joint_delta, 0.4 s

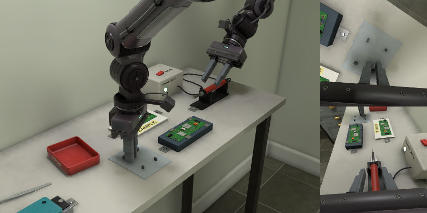R joints 75 54 -136 95 10 15 -122, 436 -141 870, 25 73 -63, 95 -32 -1, 36. L joints 74 32 -116 67 -53 0 -46, 516 246 818, 0 0 -100, -10 99 0, 11. Torso joints 858. Base. Camera 153 960 1358, 33 -82 -46, -92 -38 1

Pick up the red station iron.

L496495499492502503497495
